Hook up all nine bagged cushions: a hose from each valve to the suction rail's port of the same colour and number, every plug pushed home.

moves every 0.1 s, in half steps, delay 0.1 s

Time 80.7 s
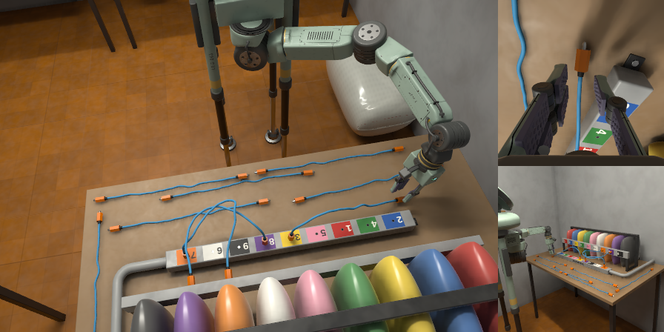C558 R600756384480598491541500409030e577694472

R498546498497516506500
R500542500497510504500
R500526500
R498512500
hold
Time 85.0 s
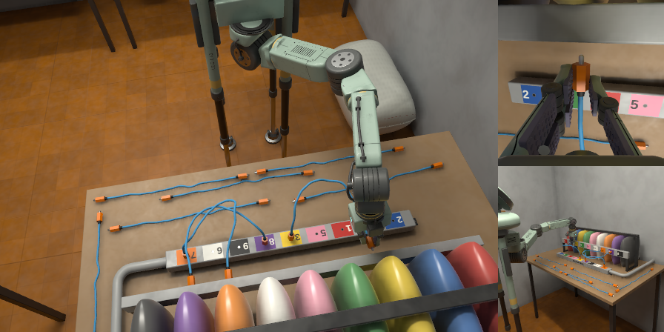C558 R563734341518598493403517484016e554684436

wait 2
R503498496
R503498492
R504500490
R502500488
R502500488
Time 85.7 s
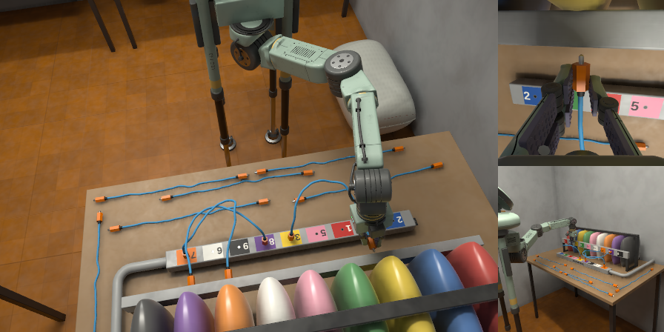C558 R564734340518598493403516483016e552685434

R502500488
R502500488
R502500488
R502500486
R502500486
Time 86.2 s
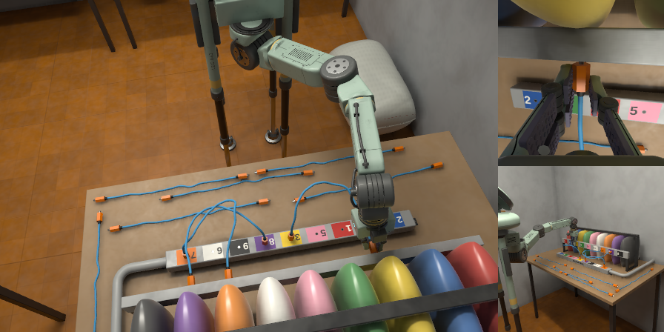C558 R564734337518598493403516483016e550686431

R502500484
R503500482
R503500482
R502500486
hold
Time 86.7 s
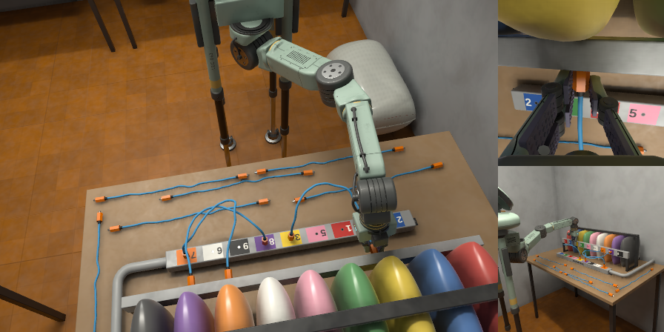C558 R565734336518598494403516483016e547687428

R502500490
R501500492
R501500494
R500500498
R500500502
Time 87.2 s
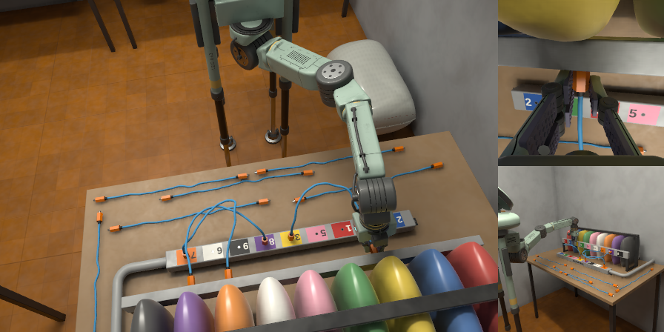C558 R565734336518598494403517483016e548687429

R499500504
hold
hold
R500500500500500500500
hold
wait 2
